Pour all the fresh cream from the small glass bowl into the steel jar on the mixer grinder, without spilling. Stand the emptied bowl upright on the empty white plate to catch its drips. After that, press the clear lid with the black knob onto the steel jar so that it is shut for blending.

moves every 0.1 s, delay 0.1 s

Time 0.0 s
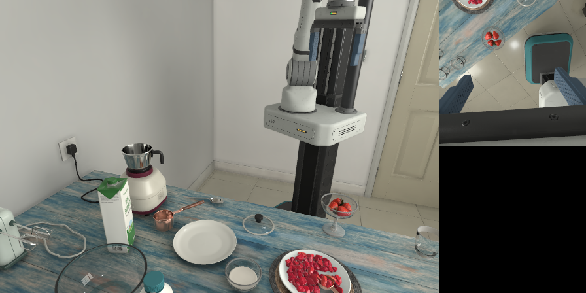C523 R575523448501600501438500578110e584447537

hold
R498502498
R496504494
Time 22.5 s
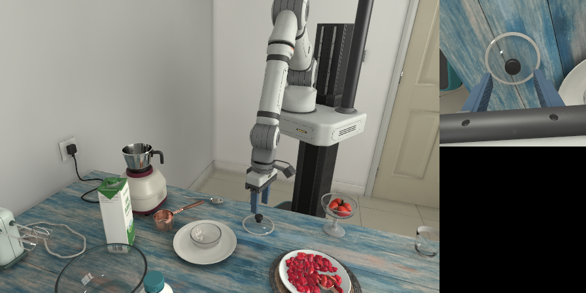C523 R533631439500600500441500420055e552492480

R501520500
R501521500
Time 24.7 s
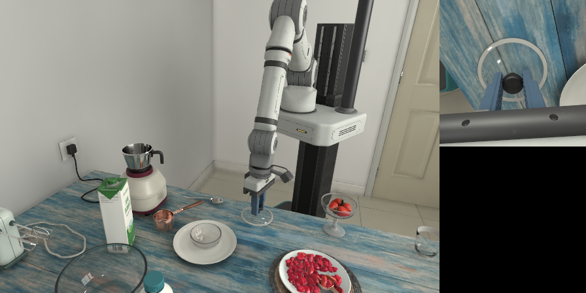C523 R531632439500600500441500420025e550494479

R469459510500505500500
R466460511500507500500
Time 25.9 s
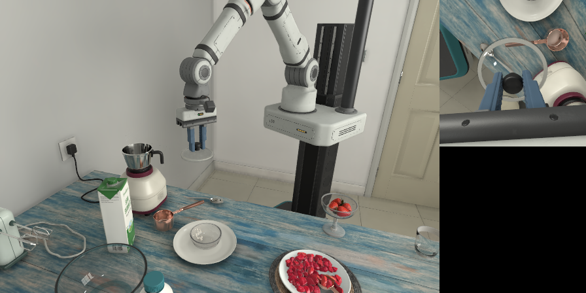C523 R480585456500600499415500448025e535474509

R454478515501509500500
R453482516500510501500
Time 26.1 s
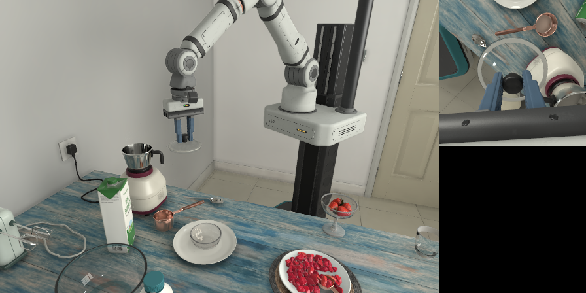C523 R470580459501600500411501454025e531476511

R452487517500509501500
R451491517500508500500
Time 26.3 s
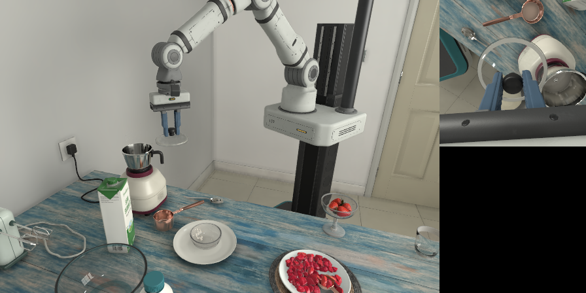C523 R460577463500600500408500460025e526478513

R451499516500507500500
R452505516500506501500
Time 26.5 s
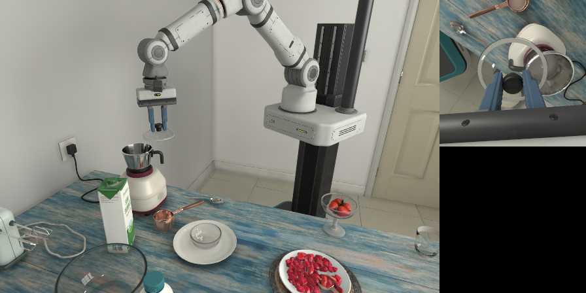C523 R452576465501600500407501464025e523481513

R460509514500504501500
R468511511
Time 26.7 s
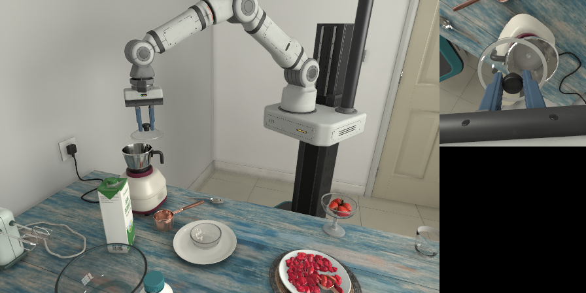C523 R440578469500600500405500468025e515490514

R479510507
R487507504
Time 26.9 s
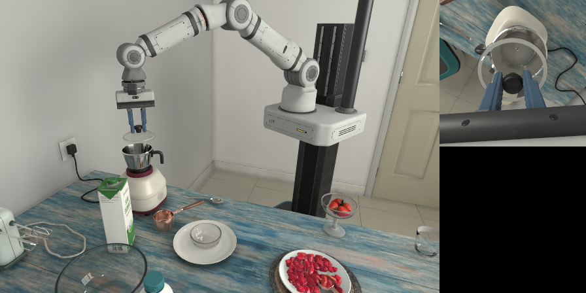C523 R435581471500600500405500469025e511494515

R495503503
R499501501
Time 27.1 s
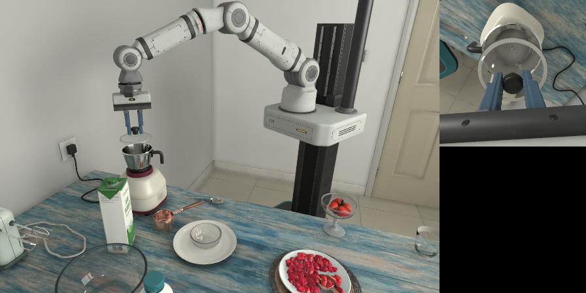C523 R433582471500600500405500469025e510495515

hold
hold
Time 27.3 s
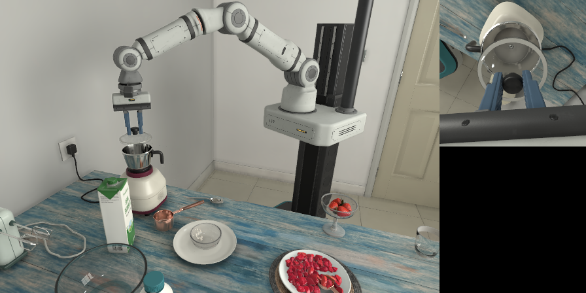C523 R433582471500600500405500469025e510495515

R501501496
R503503492
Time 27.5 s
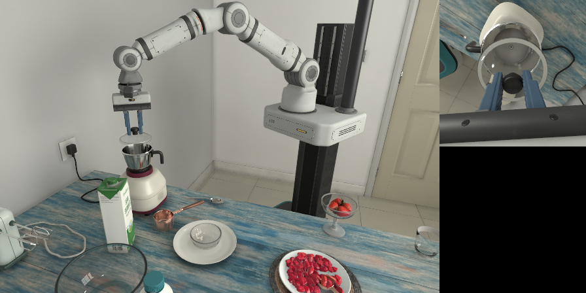C523 R433582471500600500405500468025e510496514

R504506490
R504509490
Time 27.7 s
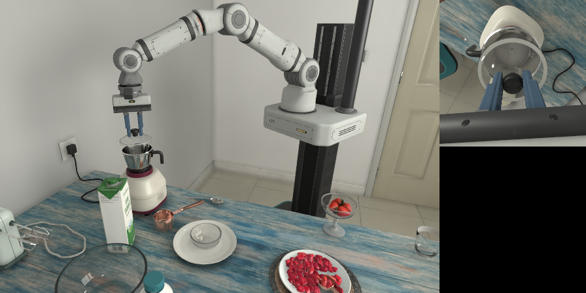C523 R434583468500600500405500469025e510497513

R502510493
R501510497
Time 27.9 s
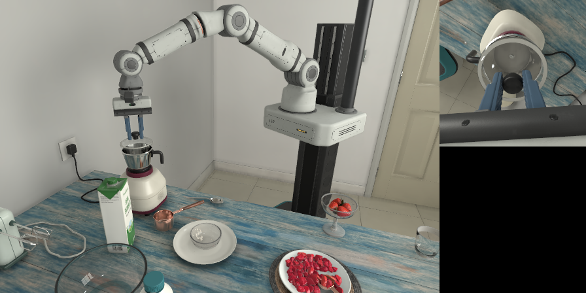C523 R435586467500600500405500469025e510498512

R501508499
R501506500
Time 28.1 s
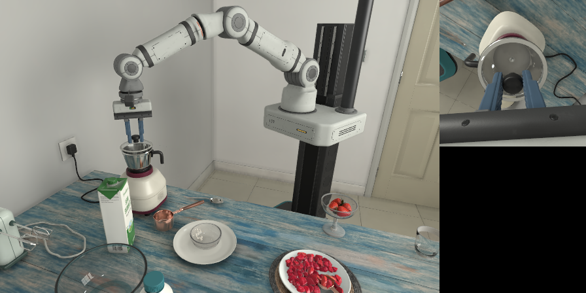C523 R435588466500600500405500469025e510499512

R500505500
R500506501
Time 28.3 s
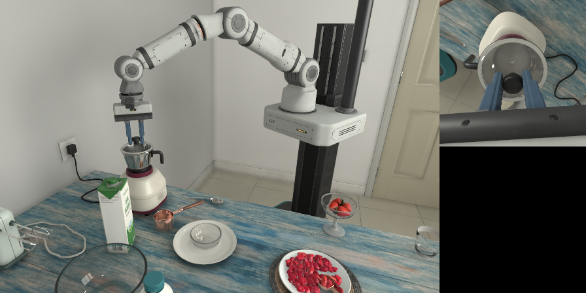C523 R435589466500600500405500468025e510499511

R500507500
R500511500
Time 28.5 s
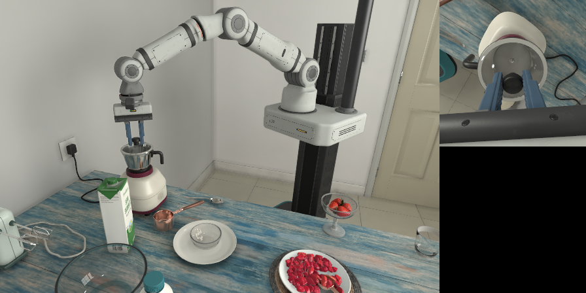C523 R435589466500600500405500469025e509499512

R500515500
R500519500
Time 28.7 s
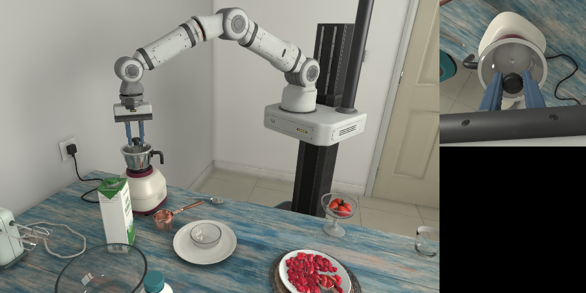C523 R435589466500600500405500469025e509500511

R500523500
R500525500
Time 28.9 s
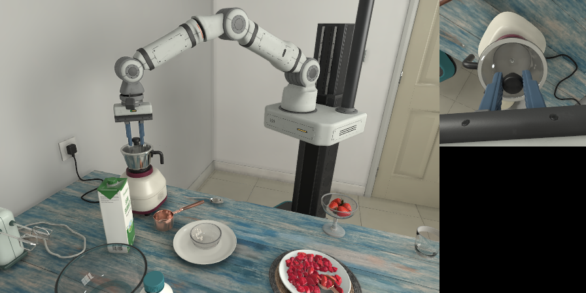C523 R435589466499600500405499469025e509500511

R500525501
hold
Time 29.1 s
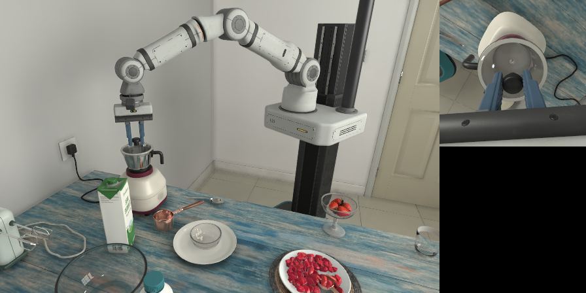C523 R435589466499600500405499469025e509500511

hold
R500521501
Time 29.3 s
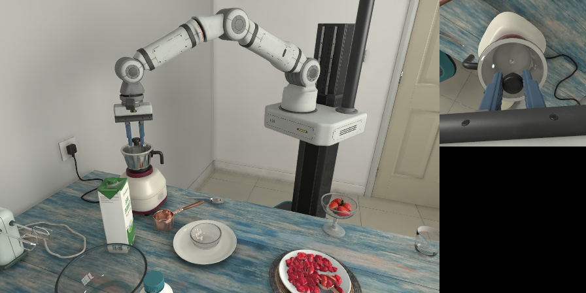C523 R435589466499600500405499469025e509501511

R500516501
R500510501
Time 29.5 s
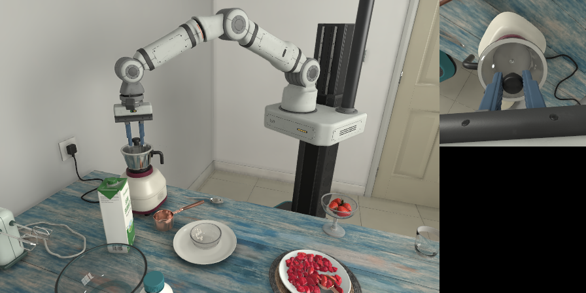C523 R435589466500600500405500469025e509500511

R500504501
R500500501
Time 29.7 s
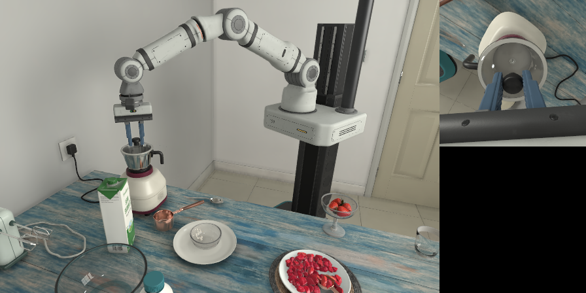C523 R435589466500600500405500469025e509500511

R500497501
R500495501
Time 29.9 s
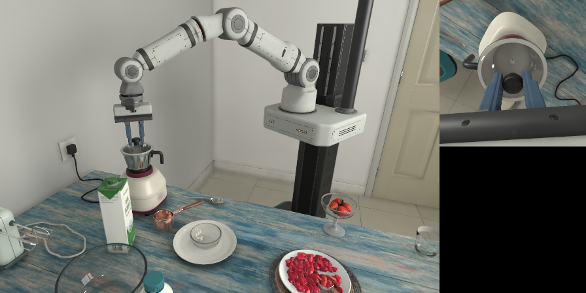C523 R435589466500600500405500469025e510499512

R500494500
hold
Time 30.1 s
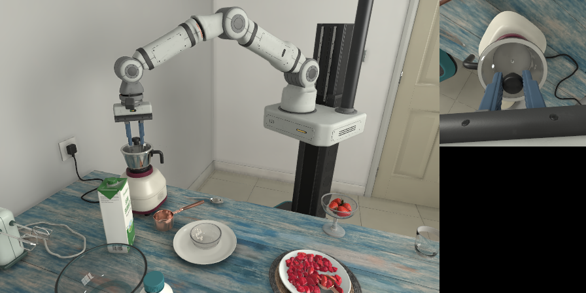C523 R435588467500600500405500469025e510499512

R500497500
hold
